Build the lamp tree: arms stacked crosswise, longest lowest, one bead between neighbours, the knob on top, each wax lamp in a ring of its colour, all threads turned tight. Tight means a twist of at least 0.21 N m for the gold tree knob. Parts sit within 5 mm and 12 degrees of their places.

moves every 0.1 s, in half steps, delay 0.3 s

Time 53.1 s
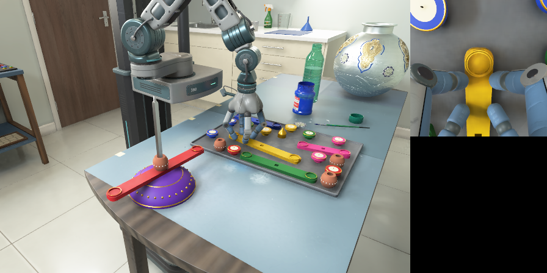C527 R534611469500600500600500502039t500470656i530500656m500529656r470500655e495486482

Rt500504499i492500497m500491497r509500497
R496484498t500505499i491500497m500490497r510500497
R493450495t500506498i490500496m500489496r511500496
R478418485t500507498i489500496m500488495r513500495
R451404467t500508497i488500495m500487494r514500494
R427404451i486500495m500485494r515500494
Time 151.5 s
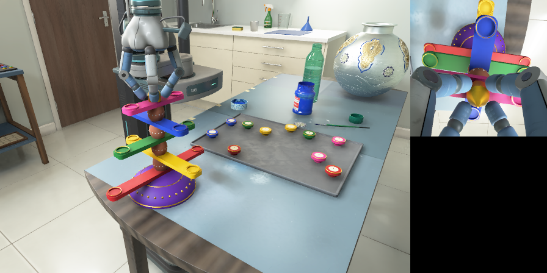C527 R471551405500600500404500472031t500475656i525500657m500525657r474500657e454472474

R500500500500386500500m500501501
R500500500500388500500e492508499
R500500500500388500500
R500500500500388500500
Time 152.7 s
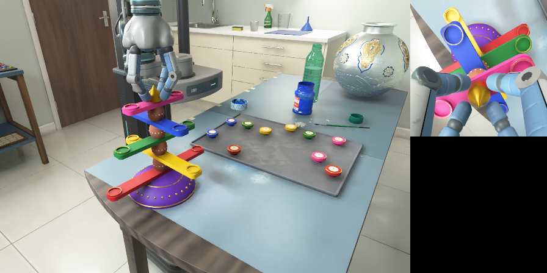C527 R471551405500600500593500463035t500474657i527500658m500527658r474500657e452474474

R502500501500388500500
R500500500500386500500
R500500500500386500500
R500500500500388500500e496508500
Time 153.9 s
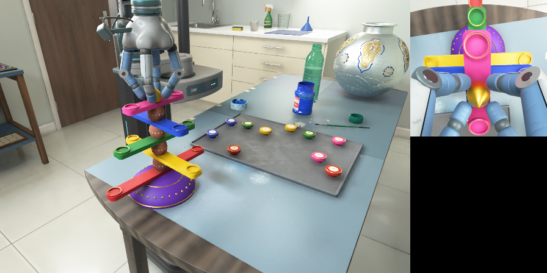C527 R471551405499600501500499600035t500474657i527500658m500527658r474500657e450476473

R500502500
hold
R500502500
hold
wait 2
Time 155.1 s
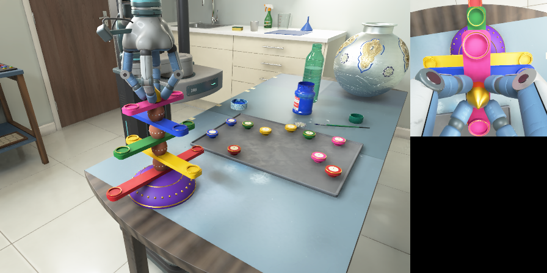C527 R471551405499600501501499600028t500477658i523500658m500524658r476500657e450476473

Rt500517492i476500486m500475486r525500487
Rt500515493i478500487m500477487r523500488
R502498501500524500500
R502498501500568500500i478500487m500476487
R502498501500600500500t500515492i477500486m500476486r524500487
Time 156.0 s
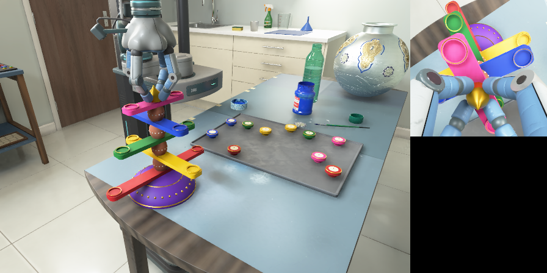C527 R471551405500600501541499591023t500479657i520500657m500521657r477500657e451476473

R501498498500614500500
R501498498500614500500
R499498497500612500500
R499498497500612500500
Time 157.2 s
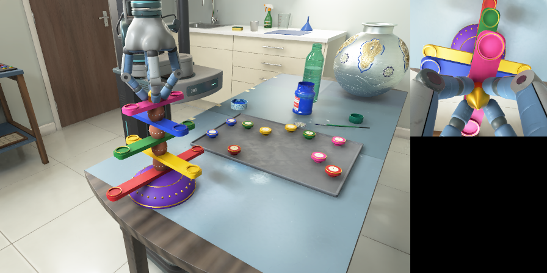C527 R472552405500600500525500403023t500479656i520500657m500521657r478500657e453473474

R497498501500612500500
R497498501500614500500
R499498502500614500500e502498501
R499498502502612501500
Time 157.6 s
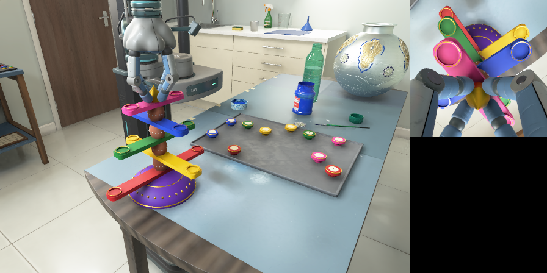C527 R472552405500600500445500416023t500479656i520500657m500521657r478500657e453472474

R499498502500612500500
R499498502500614500500
R499498502500614500500
R499498502502612501500e506498500
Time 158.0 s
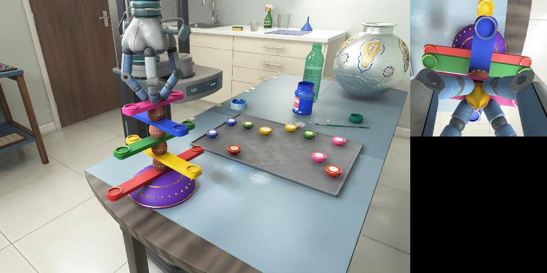C527 R471552405500600500400500494023t500479656i520500657m500521657r478500657e454472474

R501498503499612502500
R501498503499588502500
R502498501500544500500
Rt500519490i470499480m499469480
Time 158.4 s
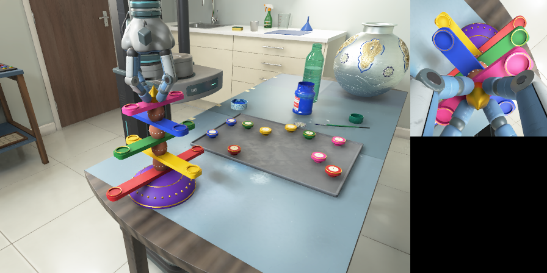C527 R471552405500600501428500569023t500479656i520500657m500521657r478500657e456471474

R502496501500500500500
Ri470499480m499469480r530499481
Rt500515493i477499486m499476486r524499487
Rt500505498i492500496m500491496r508500496
Rt500499500i501500500m500501500r499500500
Rt500497500i503500500m500503500r497500500
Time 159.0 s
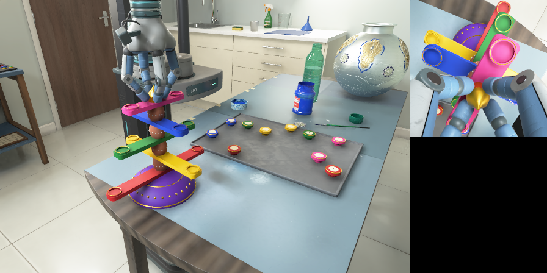C527 R471552405500600500451500587023t500479656i520500657m500521657r478500657e457470474

Rt500497500r497500500
hold
Rr500500499
Rt500501500r501500500
R500500500500494500500t500501500i500500499
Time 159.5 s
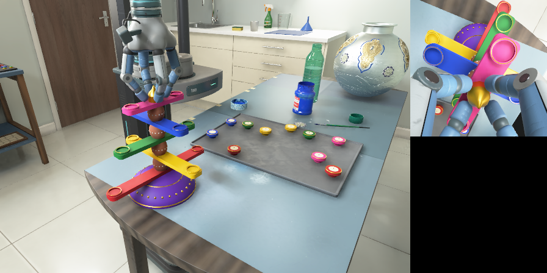C527 R472551405500600500451500587030t500475657i524500658m500524658r475500657e457470474

R500500500500454500500
R500500500500412500500
R498500499500390500500e486506498
R498500499500386500500
R499500502500386500500
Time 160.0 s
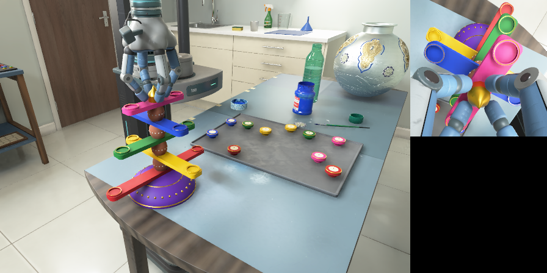C527 R472551405500600500440500580030t500476657i524500657m500524657r475500657e457470474

R502502501501386498500i501500501m500502500
R500500500501386498500
R498500499500386500500
R500500500500386500500t500499500i501500500r499500500
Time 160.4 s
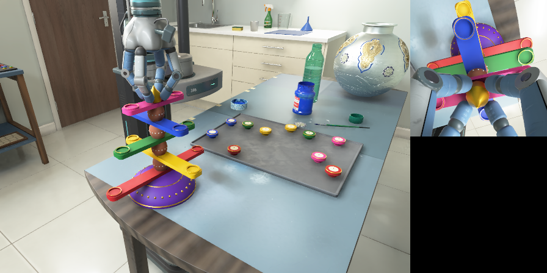C527 R471551405500600500402500522030t500476657i524500657m500524657r475500657e455471474

R500500500500386500500e489508500
R499500502500386500500i501500500
R499500502500386500500t500499500i501500500
R503498499501386498500t500499500r499500500
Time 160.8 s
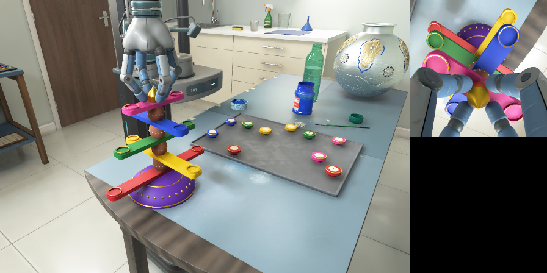C527 R472551405500600500419500442032t500476657i525500657m500526657r475500657e454472474

R501500498501386498500
R498500499500386500500
R499500502500386500500t500499501r499500501
R502500501500386500500e494508500
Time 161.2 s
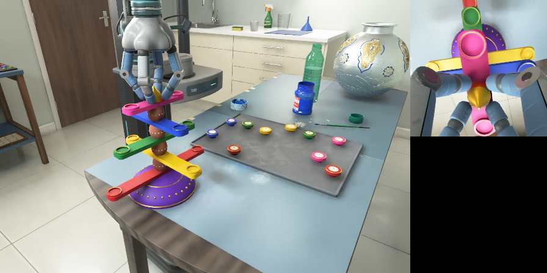C527 R472551405500600500499500400033t500474657i526500657m500526657r474500657e453473474

R500500500500386500500
R500500500500386500500
R502500501500386500500
R502500501500386500500
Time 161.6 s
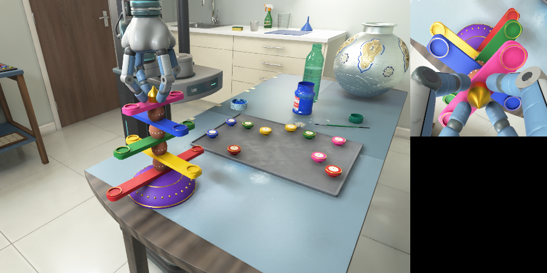C527 R472551405500600501573500432034t500473658i526500657m500526657r473500658e452474473

R500498500500388500500
R500500500500386500500e496508500
R500500500500394500500
R497500501500432500500
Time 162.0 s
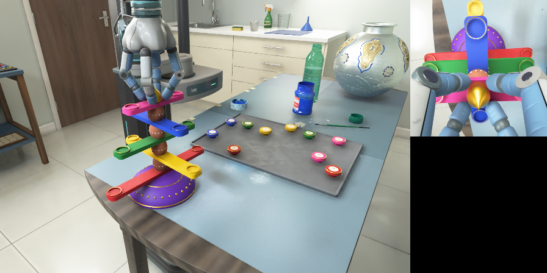C527 R471551405500600501600500498034t500473658i526500657m500526657r473500658e451475473

hold
hold
hold
Rt500506500i495500500m500495500r506500500
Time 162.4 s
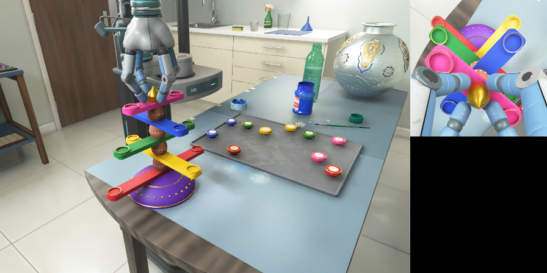C527 R471551405500600501571500571034t500473658i526500657m500526657r473500658e451476473

hold
Rt500506499m500495500r506500499
Rt500501499i495500500m500499500r501500499
Rt500506497i493500497m500493496r508500496
Rt500514494i482500491m500480490r521500490
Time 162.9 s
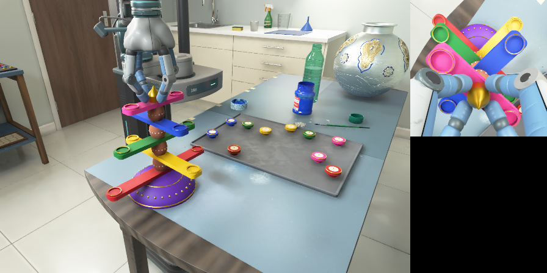C527 R471551405499600501570500572028t500477658i523500657m500524658r476500658e451476473

Rt500517492i477500487m500475487r526500487
Ri478500488m500476488r524500488
R500498500500506500500m500477488
R500498500500544500500
R500498500500584500500
R500498500500606500500t500516492i477500487m500476487r525500487
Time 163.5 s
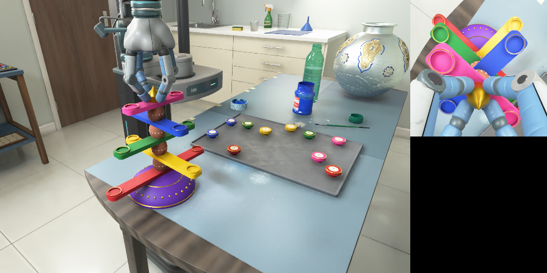C527 R471552405499600501570500572023t500479657i521500657m500522657r478500657e451476473

R500498500500610500500t500518490i474500484m500473484r528500484
R500498500500610500500t500520489i471500482m500470482r531500482e499498502
R500498500500610500500t500521489i470500481m500469481r532500481
R500498500500610500500
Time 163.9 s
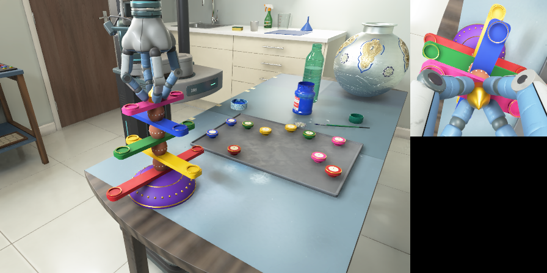C527 R471552405500600501596500529023t500479657i521500657m500522657r478500657e451475473

R500498500500610500500
R500498500500610500500e500498500
R500498500500610500500
R500498500500610500500
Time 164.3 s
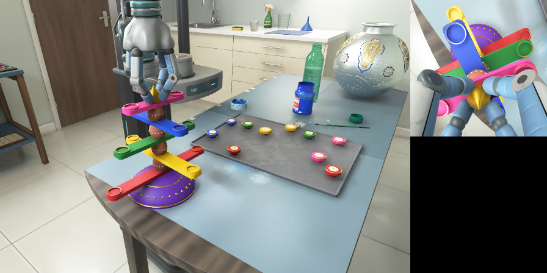C527 R471552405500600501592500460023t500480657i521500657m500522657r479500657e451474473

R498498499502610501500
R498498499502610501500
R498498499500610500500e502498501
R498498499500610500500
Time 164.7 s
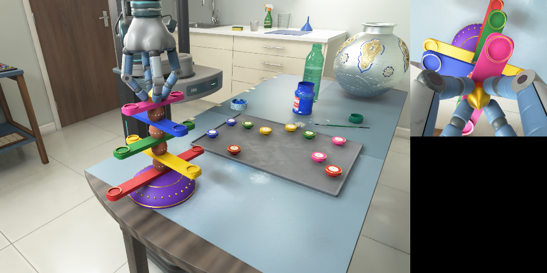C527 R472552405500600500526500403023t500479657i521500657m500522657r479500657e452473474

R498498499500610500500
R498498499499612502500
R498498499499604502500e502498501
R498498499500566500500
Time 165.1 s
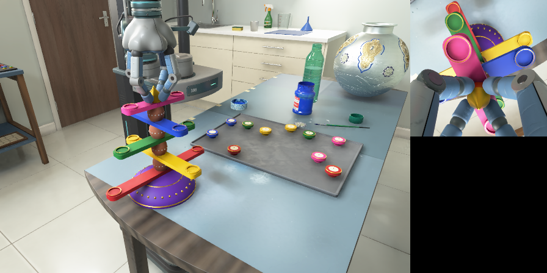C527 R472552405500600500458500409023t500479657i521500657m500521657r479500657e453473474

R497498501500526500500
hold
R497498501500502500500
hold
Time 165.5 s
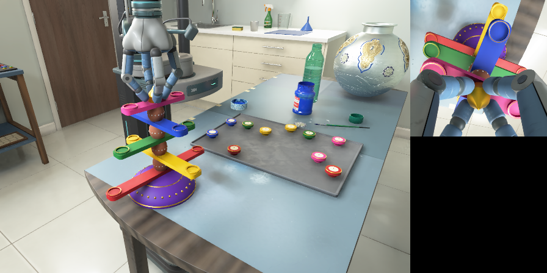C527 R472552405500600500407500464023t500479657i521500657m500522657r478500657e454472474

hold
Rt500511495i484500492m500483492r517500492
Rt500501500i499500500m500501500r499500500
Rt500498500i502500500m500502500r498500500
Rt500496500i504500500m500504500r496500500
Ri503500499m500503499
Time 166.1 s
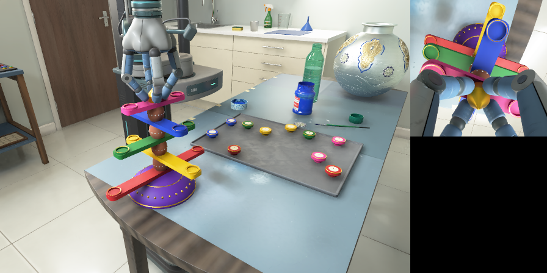C527 R472552405500600500406500466023t500479657i521500657m500522657r478500657e454472474

R500500500t500498499
Rm500501500
Ri501500500
R500500500500506500500t500488501i512500501m500511501r489500500
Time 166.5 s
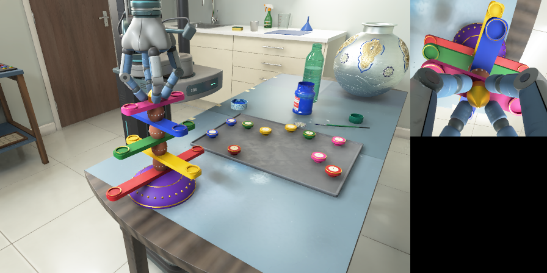C527 R471551405500600500406500467030t500475657i524500657m500525657r475500658e454472474

R500500500500518500500
R500500500500526500500i510500500
R502500501500528500500r495500500
R502500501500526500500m500502500
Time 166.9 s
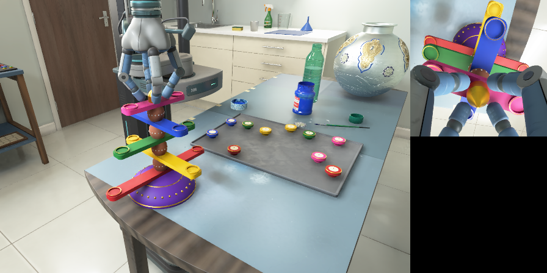C527 R471551405500600500405500470043t500468657i531500657m500531658r469500658e454472474

R500500500500526500500i501500500
R500500500500528500500
R500498500500528500500
R500498500500522500500
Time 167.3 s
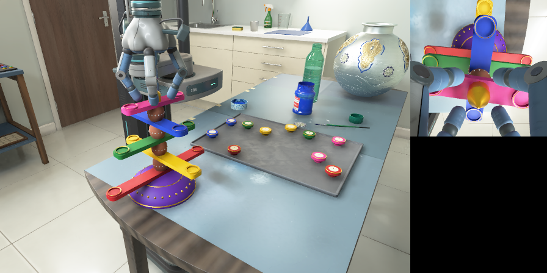C527 R471552405500600500401500487055t500463658i537500657m500537658r462500658e454472474

R500500500
hold
hold
hold
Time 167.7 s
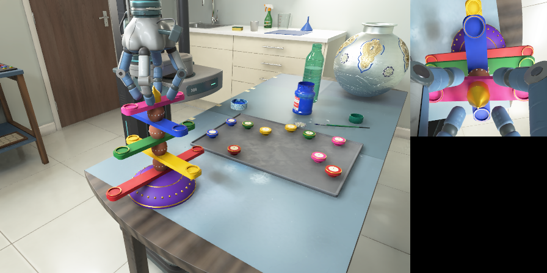C527 R471551405500600500400500507056t500463658i538500657m500538658r462500658e455471474

R502508501500496500500
R502516501500494500500t500506500i495500501m500494500r506500500
R503514499500494500500i495500501
R500506500t500506500i495500500m500494500r506500500
Rt500502499i498500499m500498499r502500499
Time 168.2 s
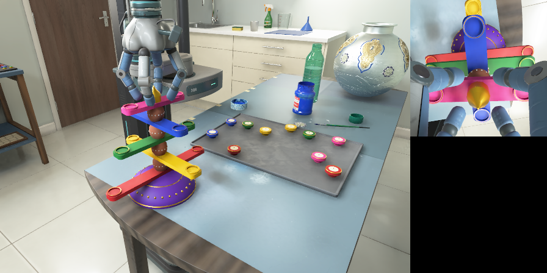C527 R471552405500600500400500506056t500463658i538500657m500538658r462500658e455471474

Rt500506497i491500496m500490496r510500496
Ri491500497
Rt500505498r508500497
R500502500500494500500r506500498
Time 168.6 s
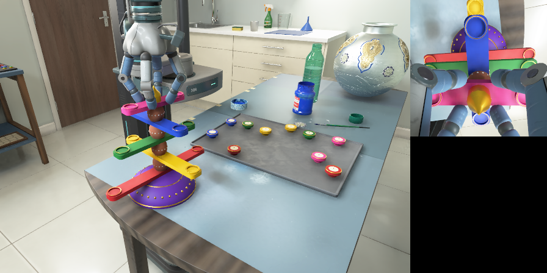C527 R472554405500600500400500503048t500467658i534500658m500534658r466500658e455472473

R501504498500488500500t500503499i495500498m500494498r505500498
R501504498500486500500t500504499i493500498m500493498r506500498
R501504498500484500500t500505499m500492498r508500498
R501504498500486500500i491500497m500490497r509500497
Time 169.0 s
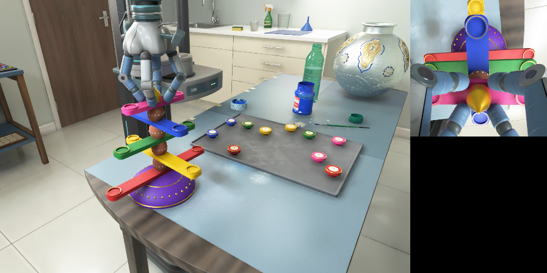C527 R472553405500600500400500501039t500471656i529500656m500529656r471500656e455472473

R501504498500490500500t500506498
R501506498500492500500t500502499i495500498m500494498r504500498
Rt500496500i504500500m500503500r496500500
Rt500492501i509500501m500508501r491500501
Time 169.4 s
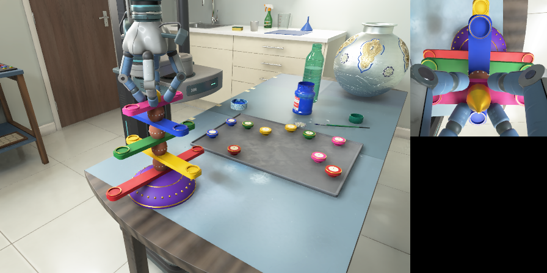C527 R472553405500600500400500493040t500471656i528500656m500529656r472500656e455472473

Rt500491501i511500501m500509501r489500502
Rt500492502i508500502m500509502
R502504501500500500500t500495501i504500501m500508501r496500501
R500502500500506500500t500498500m500506501
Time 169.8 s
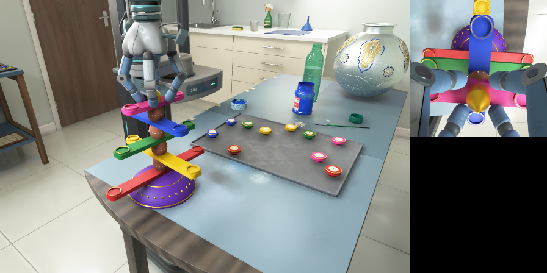C527 R471553405500600500400500491048t500466656i533500656m500533656r467500656e455472473

R500500500500512500500t500501500
R500498500500510500500i498500500m500499500r501500500
Rt500505499i493500498m500493498r506500498
Rt500501500i500500499m500497500r500500501
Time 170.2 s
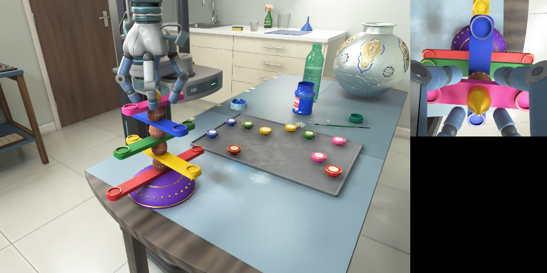C527 R472554405500600500400500494063t500459658i539500658m500542658r461500657e455472473

Ri502500500m500498500r499500500
Rr497500501
R500482500
R500450500
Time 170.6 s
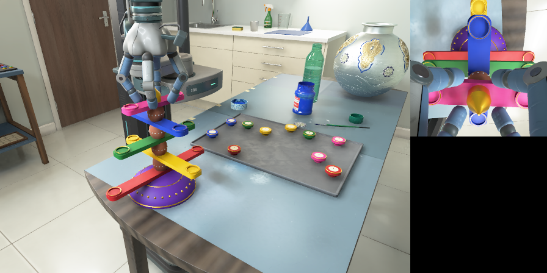C527 R472554405500600500400500497056t500463657i536500657m500538657r464500657e455472473

R513428512i500500501r501500500
R533424531r501500500
R559452552t500503499i497500499m500497499r504500499e506488539
R578500569500498500500t500506499i492500498m500492498r508500498
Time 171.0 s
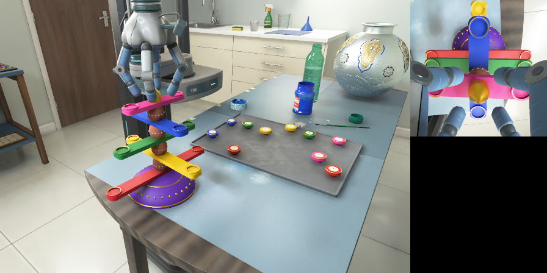C527 R472547405500600500400500497058t500462658i538500657m500538657r462500658e455471474

R584542575t500502499i496500499m500498499r503500499
R587562573t500504499i493500498m500494499r506500498
R584572569502498501500t500499501i502500501m500502501r497500501
R579578565
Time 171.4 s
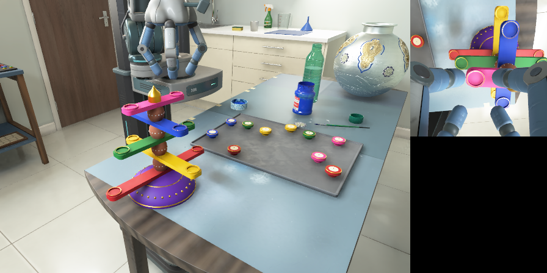C527 R485541417500600499400500496050t500465657i534500657m500534656r467500656e456468482

R576584562501498498500t500498501
R574588556
R569594552501498498500
R566600549e555518471
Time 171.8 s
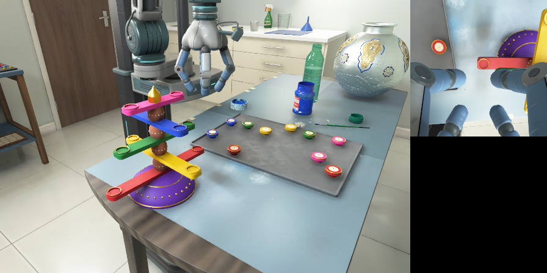C527 R502557431499600500400499495050t500465658i534500657m500535657r466500657e461467486

R559606541
R546612534
R536602523499498497500
R519580512
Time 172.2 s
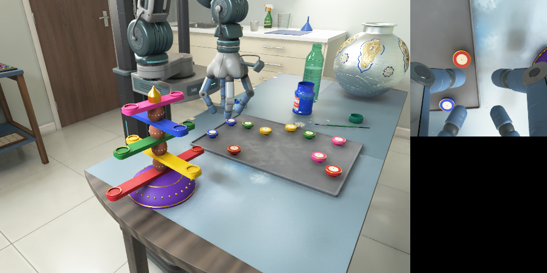C527 R517578442499600500400499494052t500465658i535500657m500535657r465500657e471469481

R505548504
R501520498
R501504498
hold
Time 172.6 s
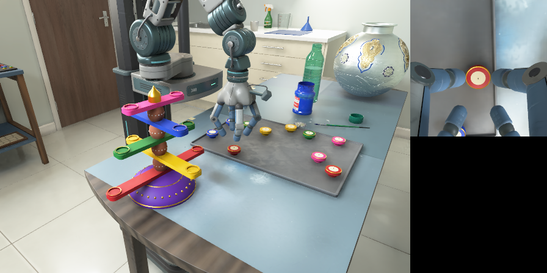C527 R523597447500600500400500493052t500465658i535500657m500535657r465500657e486475474

hold
hold
R500528500
R500556500
R500560500
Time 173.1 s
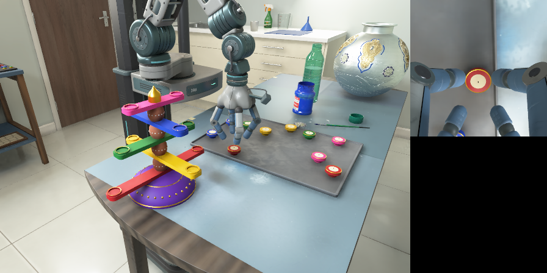C527 R523598447500600500400500493052t500465658i535500657m500535657r465500657e487476473

R502546501500500500500
R499524502
R500508500500500500500
hold
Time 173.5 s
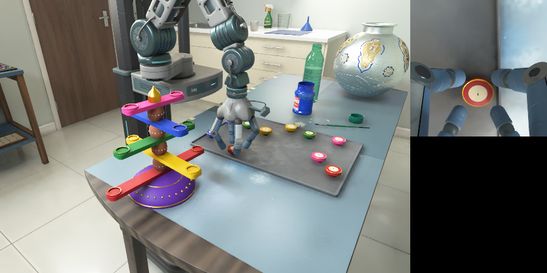C527 R523608447500600500400500493052t500465658i535500657m500535657r465500657e492481470

Rt500505500i496500500m500496500r504500500
hold
Rt500505500i496500500r504500500
Rt500505500i495500500m500496500r504500500
Rt500505500i495500500r504500500
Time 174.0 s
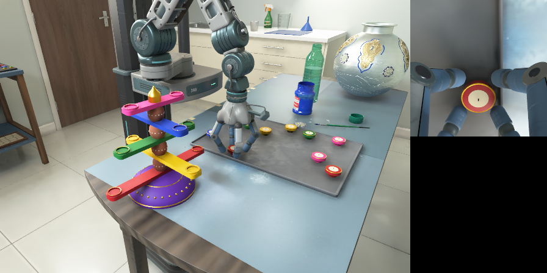C527 R523610447500600500400500493052t500465658i535500657m500535657r465500657e494483468

Rt500505500i495500500m500496500r504500500
Rt500500499i495500500m500501500r501500500
Rt500502499i499500499m500499499
Rt500505498i494500498m500494498r506500498
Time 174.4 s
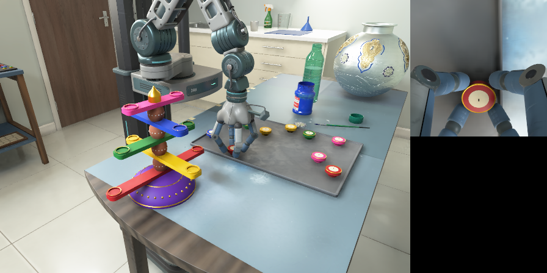C527 R523610447500600500400500493040t500472658i531500658m500531657r470500657e494482468

Rt500508497i490500496m500489496r511500496
Rt500507498i492500497m500491497r509500497
Rt500506498i492500497
Rm500491497
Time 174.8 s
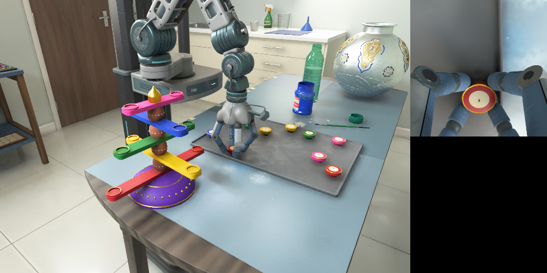C527 R523610447500600500400500493039t500473657i528500657m500531657r471500657e494483468

Rr509500497
Rt500506498i491500497
hold
R500480500i491500496m500490496r510500496
R498444499t500507497
R478412491i490500496
R447396476500502500500m500489496r511500496
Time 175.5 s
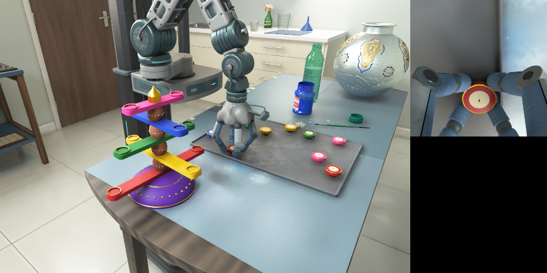C527 R523610447500600500400500493037t500474657i528500657m500530657r472500657e494483468

R416404461500504500500t500508497i489500495m500488496r512500495
R396426448501504503500
R400460444501504503500e428494507
R421496446
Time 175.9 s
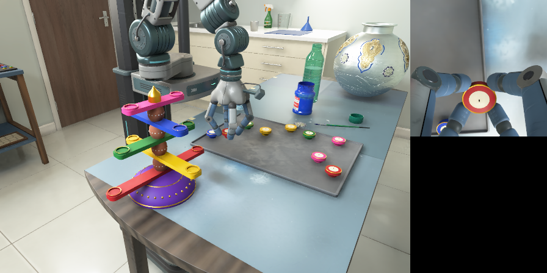C527 R516591443501600499400501494037t500474657i528500657m500530657r472500657e482474475

R449514462
R479510483
hold
hold
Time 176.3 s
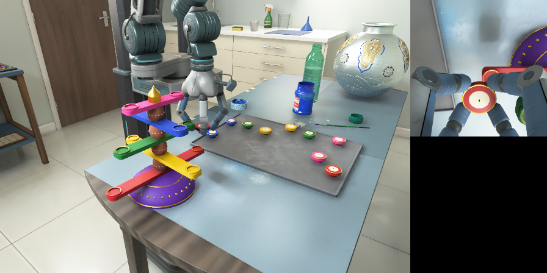C527 R497585433500600500400500497037t500474657i528500657m500530657r472500657e467471477

R500500500
R499506497
R494528493
R492550488
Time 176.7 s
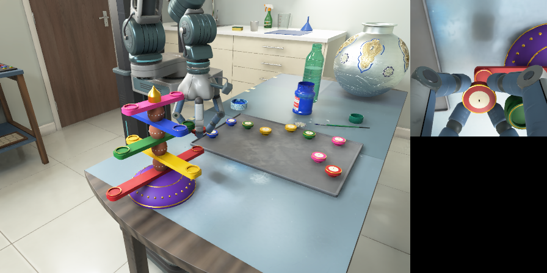C527 R496586432500600500400500496036t500474657i528500657m500530657r472500657e466472475

R493552491
R499538497500500500500
R499520502
hold
